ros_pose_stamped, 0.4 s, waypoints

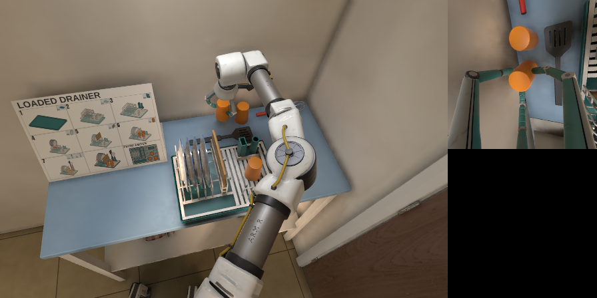R 807 -239 104, 34 3 -94, -86 43 -30, 48, tips 0 -30 199, 26 15 199, -27 15 199. Base. Camera 100 -231 899, 54 -2 -84, 4 -100 5
pose: {position: {x: 0.8072, y: -0.2388, z: 0.1043}, orientation: {x: -0.530, y: 0.830, z: -0.080, w: 0.154}}
gripper: {position: 0.0481}
thumb: {thumb_x: 0.0000, thumb_y: -0.0302, thumb_z: 0.1987}
index: {index_x: 0.0259, index_y: 0.0154, index_z: 0.1994}
middle: {middle_x: -0.0270, middle_y: 0.0152, middle_z: 0.1993}
base: {forward: 0.0000, left: 0.0000, turn_left: 0.000}

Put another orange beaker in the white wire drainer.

pose: {position: {x: 0.7604, y: -0.2521, z: 0.2058}, orientation: {x: -0.527, y: 0.832, z: -0.081, w: 0.155}}
gripper: {position: 0.0332}
thumb: {thumb_x: 0.0000, thumb_y: -0.0207, thumb_z: 0.1965}
index: {index_x: 0.0121, index_y: 0.0075, index_z: 0.1957}
middle: {middle_x: -0.0132, middle_y: 0.0066, middle_z: 0.1955}
base: {forward: 0.0000, left: -0.0003, turn_left: 0.000}
